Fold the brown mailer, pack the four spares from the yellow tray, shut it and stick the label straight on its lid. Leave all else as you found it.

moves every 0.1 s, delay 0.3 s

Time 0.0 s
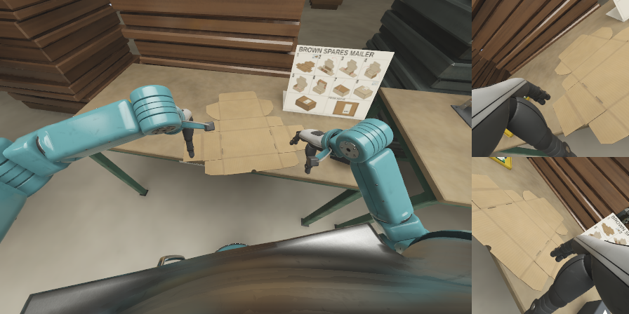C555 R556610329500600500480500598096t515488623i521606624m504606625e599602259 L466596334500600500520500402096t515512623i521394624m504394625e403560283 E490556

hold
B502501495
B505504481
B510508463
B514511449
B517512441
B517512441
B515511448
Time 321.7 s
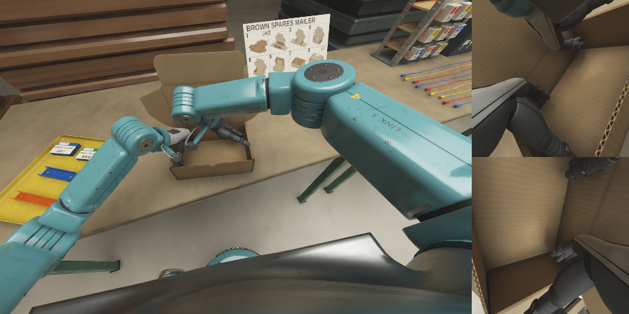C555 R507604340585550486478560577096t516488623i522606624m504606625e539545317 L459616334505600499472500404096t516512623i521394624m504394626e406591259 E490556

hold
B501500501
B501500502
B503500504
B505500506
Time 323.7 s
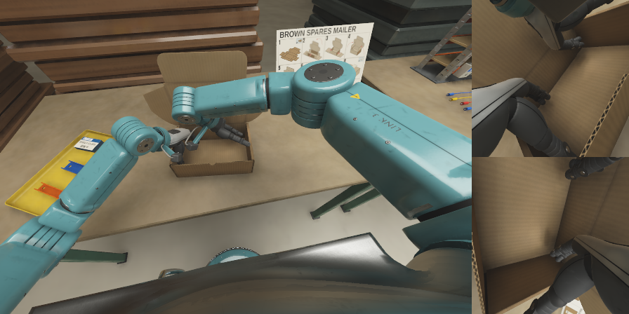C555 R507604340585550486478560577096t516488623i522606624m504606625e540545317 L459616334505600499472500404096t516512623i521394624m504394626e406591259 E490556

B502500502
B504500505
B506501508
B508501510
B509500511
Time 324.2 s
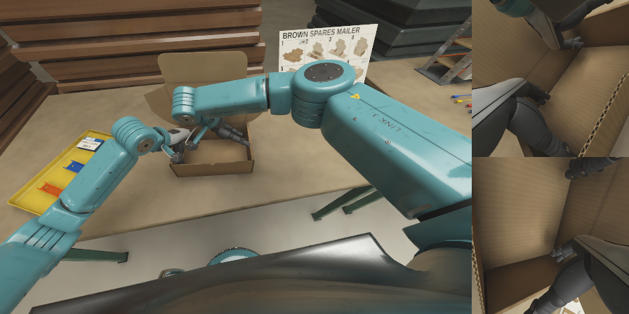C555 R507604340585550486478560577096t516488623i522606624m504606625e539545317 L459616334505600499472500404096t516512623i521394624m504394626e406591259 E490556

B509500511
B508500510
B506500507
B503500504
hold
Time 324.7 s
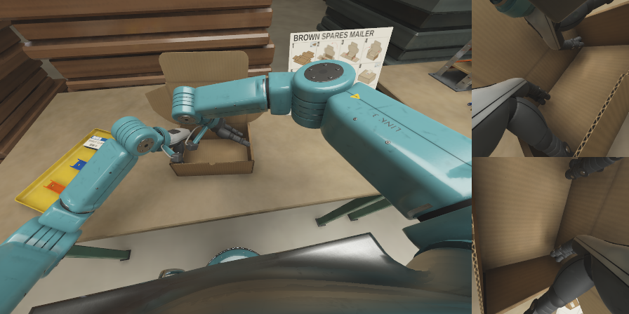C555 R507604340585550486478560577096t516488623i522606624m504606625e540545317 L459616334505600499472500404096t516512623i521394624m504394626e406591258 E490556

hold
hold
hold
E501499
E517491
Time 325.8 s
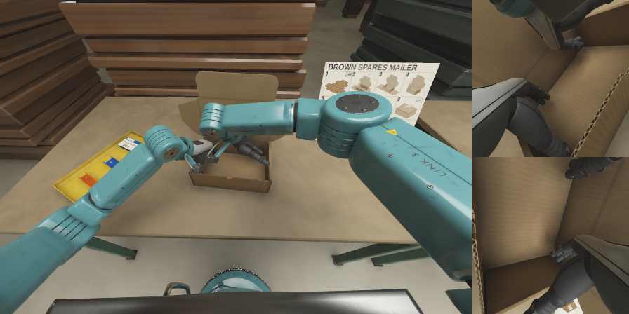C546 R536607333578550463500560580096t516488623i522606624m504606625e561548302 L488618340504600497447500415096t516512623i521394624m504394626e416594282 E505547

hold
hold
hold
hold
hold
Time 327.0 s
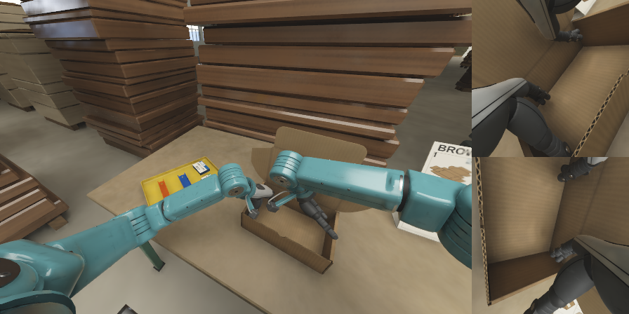C536 R564600313561556444522557579096t515491624i521602625m504603625e586539276 L524621337503600496423500437096t516511623i521398625m504395626e438596307 E524537

R509482488514498512500t500502500i500499500 L492454506t500488500i500504500m500512500
R511484489514498512500t500507501i500496500m500497500 L479461511500501500500t500490500i500504500m500506500
R514487490514499511500t500496499i500502499m500499500 L465477517501502501500t500496500i500504500m500505500
R516488490514498511500 L456493522501502501500t500501500i500500499m499500500
R519490492514498511500 L451502524500502501500t500494500i500504500m500503500
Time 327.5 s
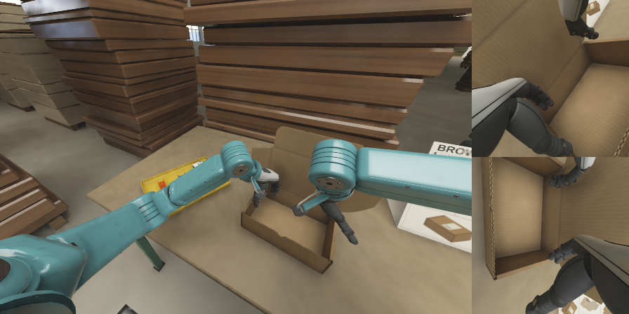C536 R568591307548580464508537592084t515499625i521597626m504600625e607533262 L524601340503600496422500437064t515493625i521414626m504414625e441588314 E524537

R522491493513498512500 L451504525500502501500t500499500i500501500m500502500
R523493493513498512500 L451505524501502501500t500495500i500505500
R523493493514498511500 L451505523t501488498i500509499m500506499
R523493493514498511500e521508446 L451506523501501501500t500501500i500499500m500501500
R523493493514497511500 L451507522501502501500i500497500
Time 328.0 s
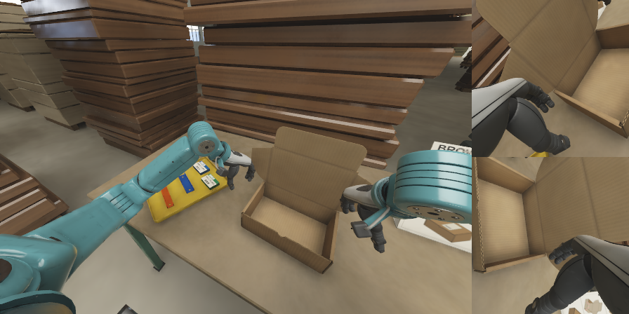C536 R577586303529595488498513599087t515496625i521598625m504599625e625536240 L500598352502600497420500440055t515488625i521418625m504417625e420584311 E524537

R523493493514498511500 L451507522
R522494493513498511500 L451508522500501501500
R514496496509499507500 L450508522500501501500m500499500
L451508521501502501500
L452512521
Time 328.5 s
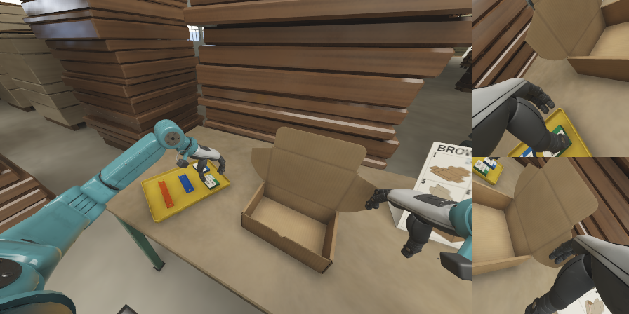C536 R589582301509599514494487599088t515496625i521598625m504599625e633541211 L474602363501600499418500442054t515488625i521419625m504419625e404579304 E524537

L457518519501501501500
L471524513
L486526506
L496518502500501500500
hold
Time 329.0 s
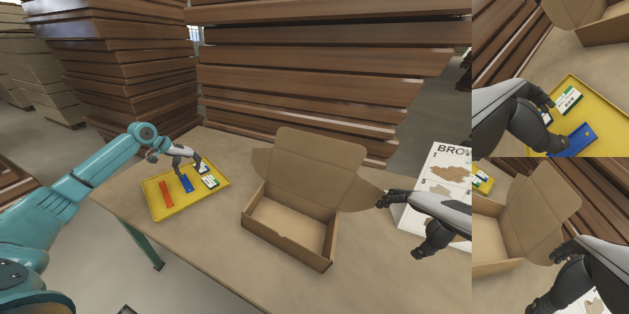C536 R591582301505598519494481598088t515496625i521598625m504599625e633542208 L449609374500600500417500444055t515488625i521419625m504418625e397576300 E524537

L500501500
hold
Li500499500
L497503502500499500500
L495507503
L496516502
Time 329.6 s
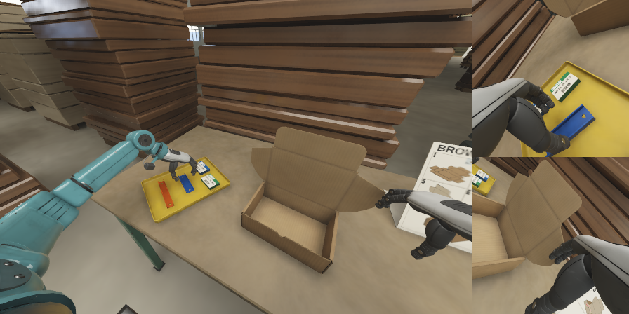C536 R591582301505598519494481598088t515496625i521598625m504599625e633542208 L447615375500600500416500445055t515488625i521418625m504418625e397577299 E524537

L498523501
L500522500
L500516500
L500508500
hold
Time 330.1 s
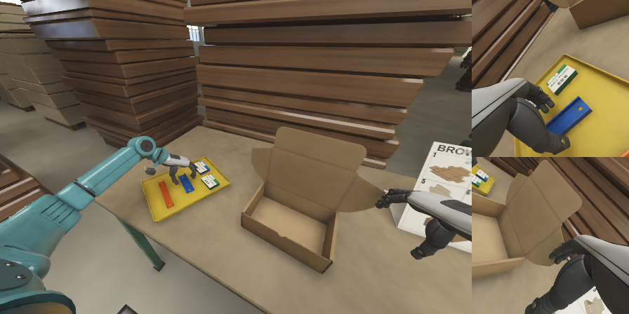C536 R591582301505598519494481598088t515496625i521598625m504599625e633542208 L445623375500600500417500445056t515488625i521418625m504418625e399580298 E524537

hold
Lt500498500i500503500m500503500
Lt500495500i500505500m500505500
hold
Li500505500m500505500
L500502500t500495500i500505500m500505500
Lm500505500
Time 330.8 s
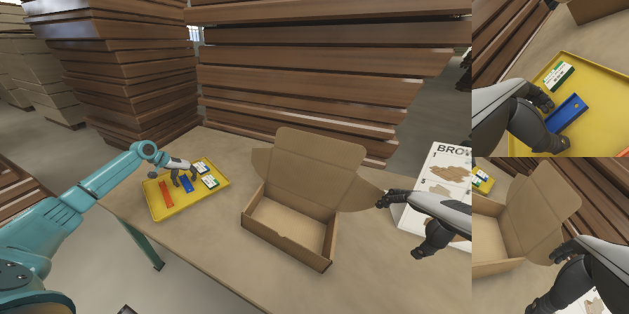C536 R591582301505598519494481598088t515496625i521598625m504599625e633542209 L445625376500600500417500445052t515488625i521421625m504421625e399581298 E524537

Lt500495500i500504500m500505500
L500502500500500500500t500495500i500504500m500505500
Lt500495500i500504500m500505500
Lt500494500i500504500m500505500
Li500504500m500505500
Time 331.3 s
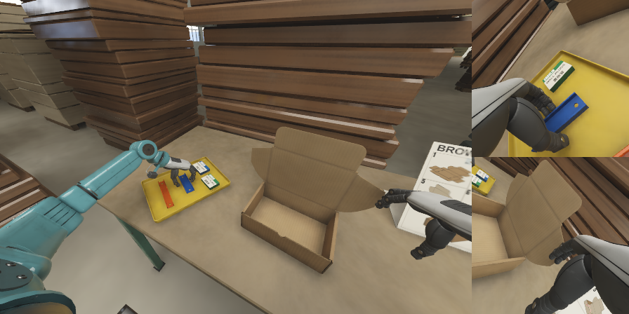C536 R591582301505598519494481598088t515496625i521598625m504599625e633542209 L445625375500600500417500445042t515485625i521427625m504428625e399581298 E524537

Lt500493499i500504500m500505500
Lt500493499i500504500m500505500
Lt500498500i500504500m500501500
Lt500499500i500505500
Lt500495499i500501499m500501499
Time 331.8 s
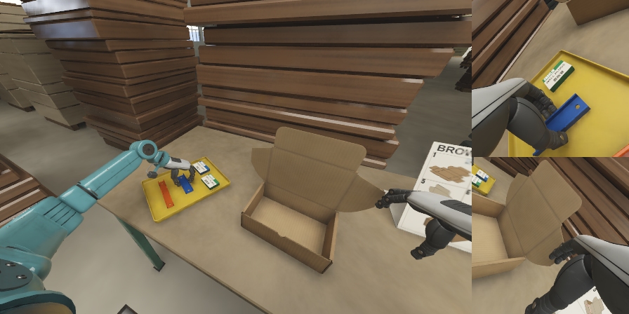C536 R591582301505598519494481598088t515496625i521598625m504599625e633542209 L445625375500600500417500444032t515481625i521433625m504435625e399581298 E524537

Lt500490499i500503499m500503499
Lt501486497i500505498m500505498
L500501500t501487498
L500495500t501487498i499506499
L500489500
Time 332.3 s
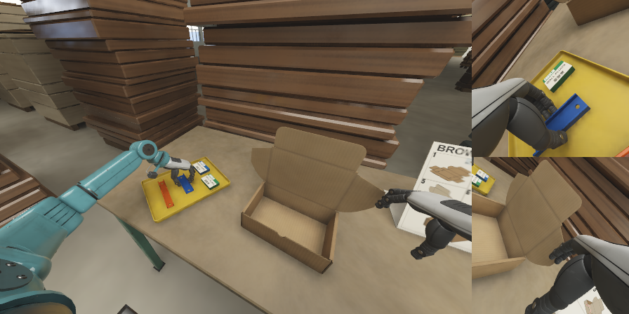C536 R591582301505598519494481598088t515496625i521598625m504599625e633542209 L445625376500600500417500444031t515480625i521434625m504435625e399581298 E524537

L500490501
hold
L500499500
hold
L500498500
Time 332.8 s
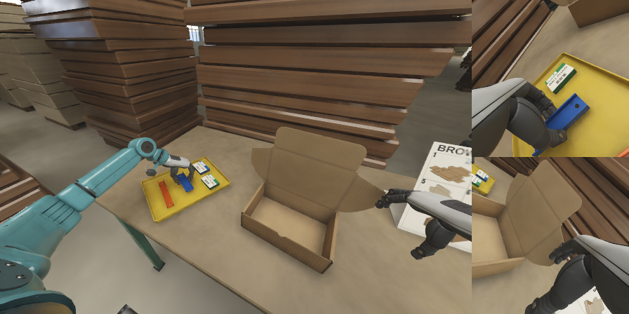C536 R591582301505598519494481598088t515496625i521598625m504599625e633542208 L445622376500600500417500445029t515479625i521434626m504435625e398580298 E524537

L500489500
L501477499
L506464497500499500500
L515458494500498500500
L529466487500495500500
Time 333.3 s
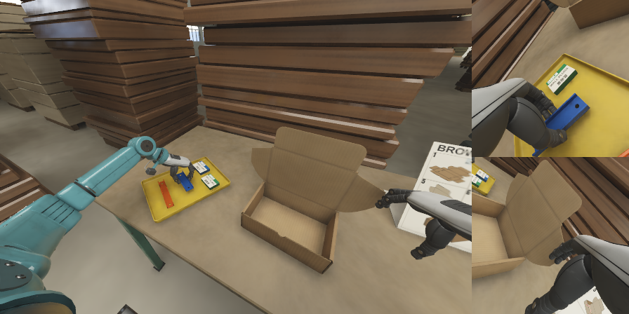C536 R591582301505598519494481598088t515496625i521598625m504599625e633542208 L445619375500600500417500444029t515479625i521434626m504435625e398578299 E524537

L542480481500493500500
L549489478500492500500
L551493477500492499500
L551494477499492499500
L551494477499492499500t499488498i500507498
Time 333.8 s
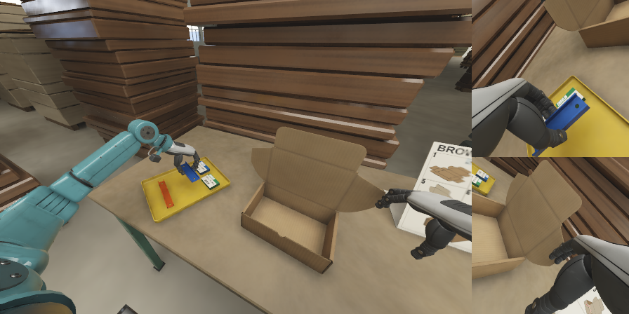C536 R591582301505598519494481598088t515496625i521598625m504599625e633542208 L459603369499600500422500438029t515479625i521434626m504435625e399576302 E524537

L551494477500492500500
L551494477500493500500
L551495477500493499500
L551496477500494499500
L551497476500495500500
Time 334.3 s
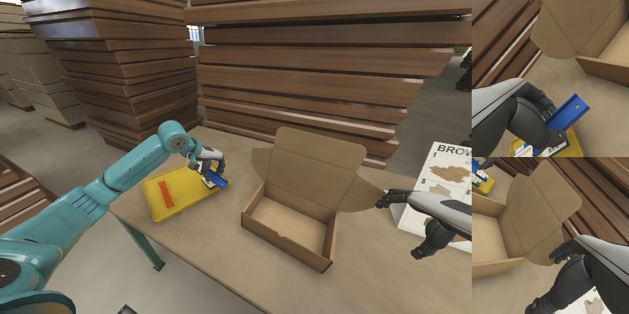C536 R591582301505598519495481598088t515496625i521598625m504599625e633542208 L487600357500600500432500427029t514479625i521435625m504435625e415583309 E524537

L550497475500496500500
L550498475500496500500
L550499475500496500500
L550500475500497500500
L550500475500497500500
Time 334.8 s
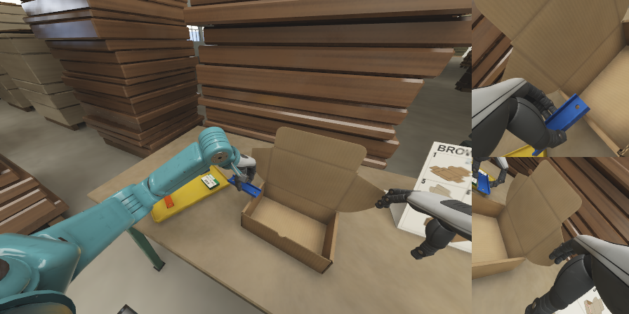C536 R591582301505598519495481598088t515496625i521598625m504599625e633542208 L514598345500600500439500420029t514479625i521435625m504435625e440587315 E524537

L550499475500497500500t502488498m500505499e547492498
L550500475500497499500e541482503
R500499500 L547507477500497499500e534477505
L541517481500497500500e529483499
L526533489e514501493
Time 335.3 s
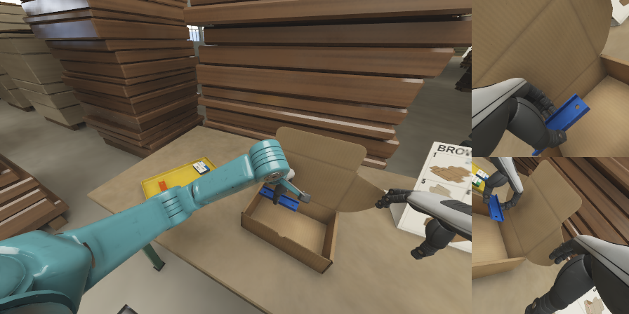C536 R591582301505598519495481598088t515496625i521598625m504599625e633542208 L541597332500600500445500417030t515479625i521435625m504435626e466584315 E524537

L511547497e498516490
L501549501e490521491
L499542501
L499530500500500499500
L499520500t500491499i500505499m500504499
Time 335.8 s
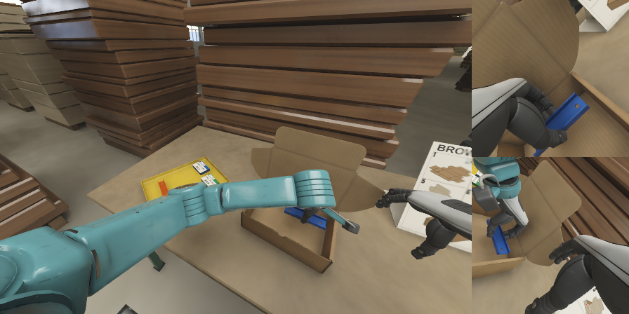C536 R591581301505598519494481598088t515496625i521598625m504599625e633542208 L556613326499600500448500415029t515480625i521435625m504435626e472585312 E524537

R500500500 L499510501t500497500i500502500m500501500
L500503500t500501500i500499500m500499500
Lt500501500m500498500
L500501500t500502500i500498500m500497500
Lt500502500i500497500m500497500
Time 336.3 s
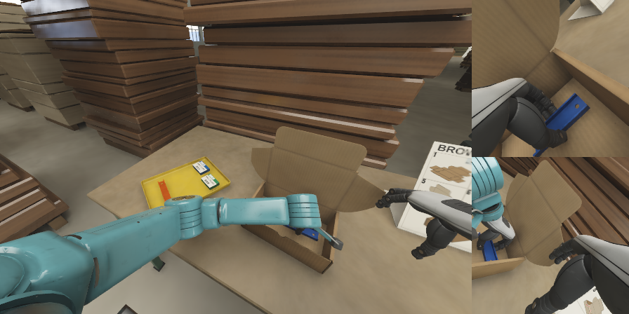C536 R591581301505598519494481598088t515496625i521598625m504599625e633542208 L556625326500600500447500415032t515481625i521434626m504435626e470589310 E524537

Lt500505500i500493500m500492500
Li500493500m500489500
Lt500505499m500489499
Lt500503499i500497500m500492499
Lt500501499
Lt500497500i500499500
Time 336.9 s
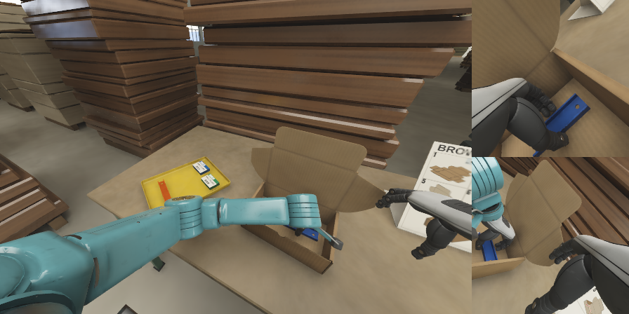C536 R591581301505598519494481598088t515496625i521598625m504599625e633542208 L556625326500600500447500415045t515485625i521426626m504425625e470589310 E524537

Lt500495500m500499500
Lm501501500
Li500501499
L500499500m500503501
L499490499i500501500m500503501
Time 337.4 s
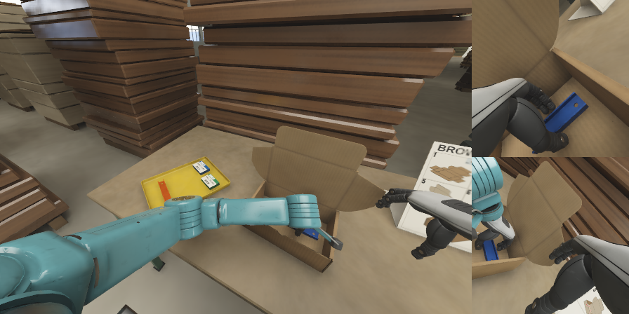C536 R591581301505598519494481598088t515496625i521598625m504599625e633542208 L556625326500600500447500415045t515483624i521424626m504421625e470589310 E524537

L499478498t500495500i500503500m499501500
L499465497t501488498i500508499m500502499
L498456497t500500501i500500501m500501500e507482510
L494451499t500503501i500497501e504477513
L487454502e496469520
L474468510500502501500t500503500e477469525
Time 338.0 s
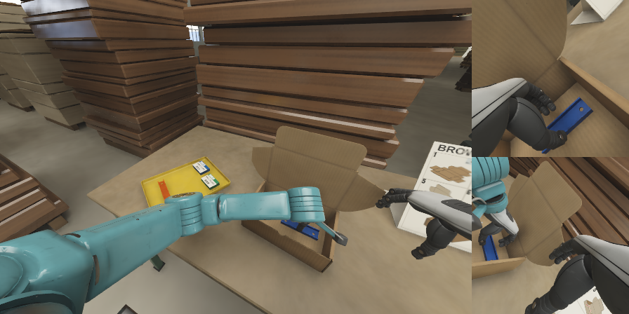C536 R591581301505598519494481598088t515496625i521598625m504599625e633542208 L555614325501600500447500415034t516475623i521429625m504424625e472584313 E524537

L461484519500503501500e460481522
L455495524499503500500e451494514
L454500525499503500500e448499508
L454501525500503500500
L453501525500503500500
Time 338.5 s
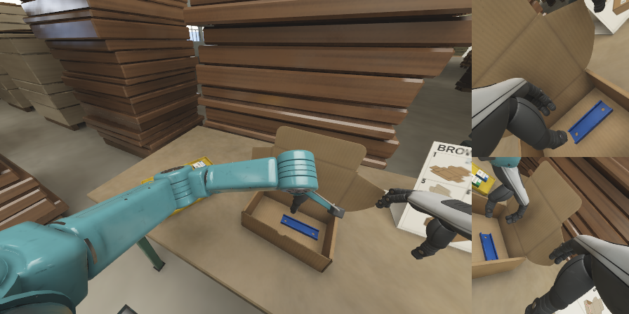C536 R591581300505598519494481598088t515496625i521598625m504599625e633542208 L542597330500600501445501416041t515481624i521425626m504425625e457573322 E524537

L453501524500503501500
L454502525499503501500e453499492
L455502526499503500500
L456502528500503500500t500502500i500498500m500498500
L458503531500504500500t500508500i500492500m500492500
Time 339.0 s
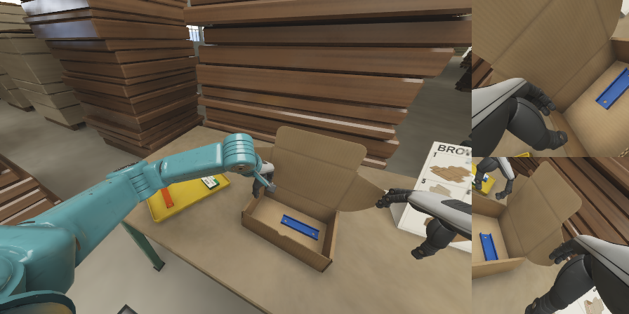C536 R591581301505598519494481598088t515496625i521598625m504599625e633542208 L517597343500600500440500420042t515481624i521425626m504425625e430572321 E524537

L460504534500504500500t500513500i500487500m500487500
L462505536500504500500t500514500i500487500m500487500
L465506538500504500500
L466506540500504500500
L466506540501504500500
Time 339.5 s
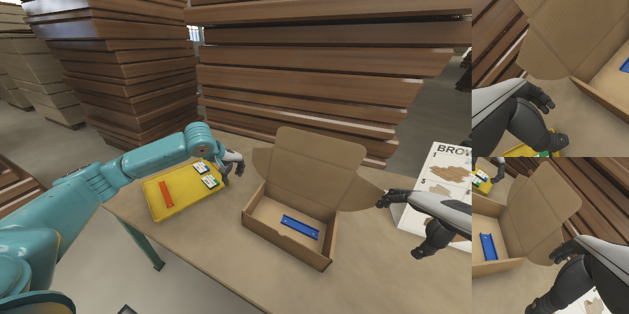C536 R591582301505598519494481598088t515496625i521598625m504599625e633542208 L494599359500600500435500424060t515490625i521415626m504415626e411569315 E524537

L466506540501504500500
L466507540500505501500
L467507540500505501500
L468507539501504500500
L468511538501504500500
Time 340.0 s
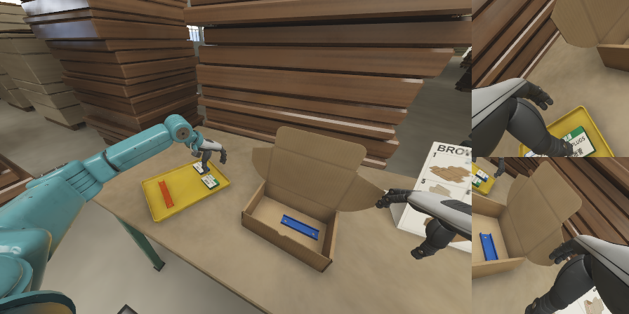C536 R591582301505598519494481598088t515496625i521598625m504599625e633542208 L475603380500600499429500429073t515497624i521410626m504410625e408566314 E524537

L470517535501504501500
L481524523
L491526511
L496518503
L499507501500500500500
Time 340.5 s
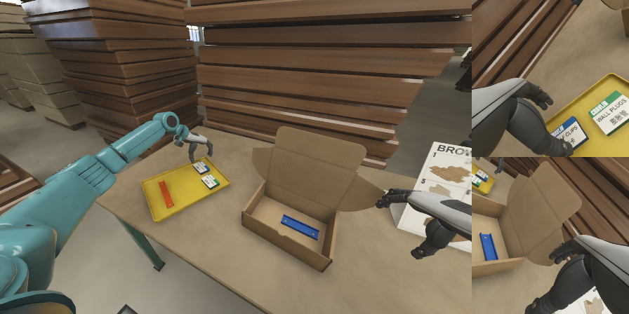C536 R591582301505598519494481598088t515496625i521598625m504599625e633542208 L459609399500600499424500435073t515497624i521410626m504410625e417566319 E524537

L500501500
hold
hold
hold
L499500500
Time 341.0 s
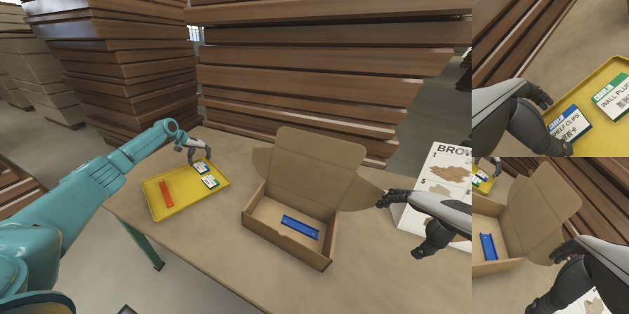C536 R591582301505598519494481598088t515496625i521598625m504599625e633542208 L458615401500600500424500435073t515497624i521410626m504410625e418568319 E524537

L499499500
hold
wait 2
L500514500
L501526499500501500500
L501527499
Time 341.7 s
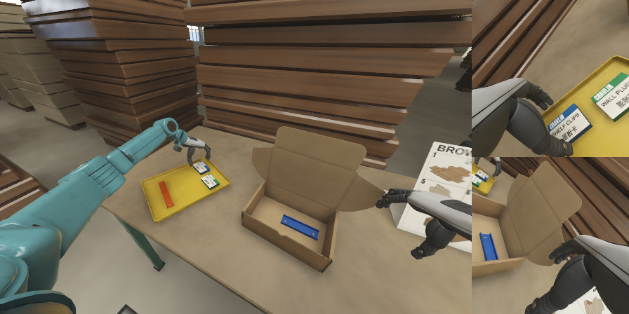C536 R591582301505598519494481598088t515496625i521598625m504599625e633542208 L457615400500600500424500435073t515497624i521410626m504410625e418568319 E524537

L501519500
L500510500
Lm500499500
hold
Lt500497500i500501500m500503500
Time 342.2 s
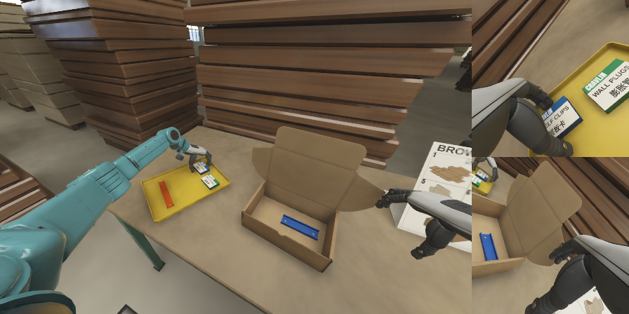C536 R591581301505598519494481598088t515496625i521598625m504599625e633542209 L458625401501600500423500436073t515497624i521410626m504410625e420572319 E524537

Lt500495500i500503500m500505500
hold
Lt500495500i500503500m500505500
Lt500495500i500503500m500505500
hold
Lt500496500i500503500m500505500
Lt500496500i500503500m500505500
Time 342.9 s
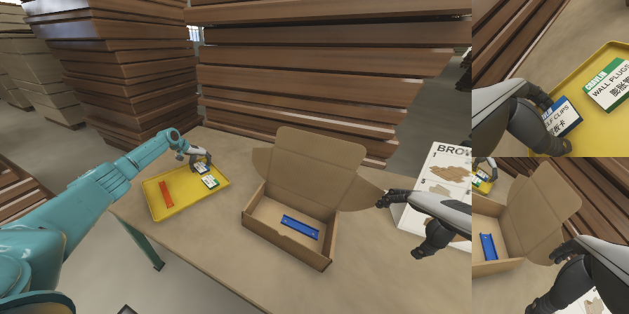C536 R591582301505598519494481598088t515496625i521598625m504599625e633542208 L458625401501600500423501436064t515492624i521413626m505415625e420572318 E524537

Lt500496500i500503500m500505500
Lt500496500i500504500m499505500
Lt500496500m499505500
Lt500501500i500504500m499500500
Li500504500m500499500
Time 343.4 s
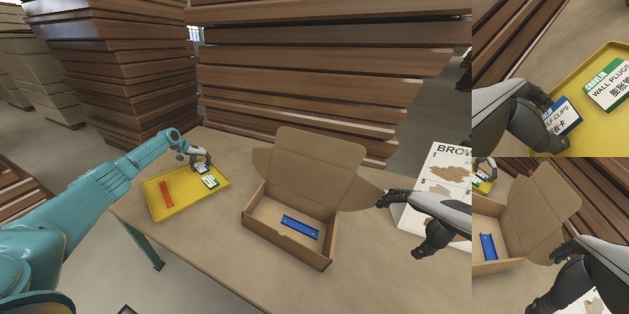C536 R591582301505598519494481598088t515496625i521598625m504599625e633542208 L458625401500600500423500436054t515488624i521415626m505422625e420572318 E524537

Li500504500
Li500505500
Li500505500
Li500505500
Li500505500
